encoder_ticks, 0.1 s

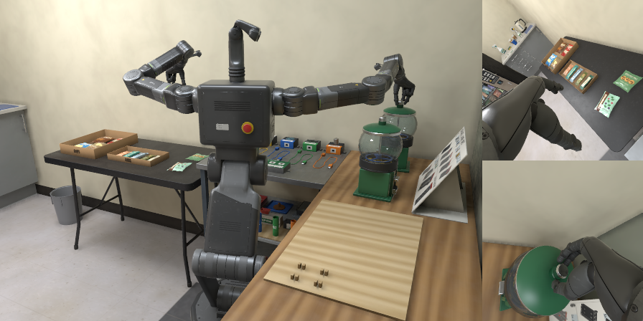R joints 105 73 -88 56 67 -74 27, 477 -700 336, -1 0 -100, 71 -70 -1, 35, tips 14 22 124, 24 72 125, 6 71 125, -10 40 61, -21 40 55. L joints 108 68 -79 106 65 -115 82, 427 428 404, 0 0 -100, -54 -84 0, 96, tips 15 12 123, 24 -104 125, 6 -106 125, -10 -40 66, -21 -39 60. Torso joints 388. Base. Camera -1524 -365 718, 92 21 -33, 22 -98 -2
3247,2876,1046,2689,2813,1209,2360,35,14,22,124,24,72,125,6,71,125,-10,40,61,-21,40,55,3282,2820,1151,3257,2783,738,2978,96,15,12,123,24,-104,125,6,-106,125,-10,-40,66,-21,-39,60,388,0,0,2048

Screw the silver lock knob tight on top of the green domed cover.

3220,2872,1107,2582,3001,1249,1961,34,15,21,124,24,71,126,6,71,125,-10,40,64,-21,40,57,3282,2820,1150,3256,2782,738,2978,96,15,12,123,24,-106,124,6,-106,125,-10,-41,65,-21,-39,60,388,0,0,2048
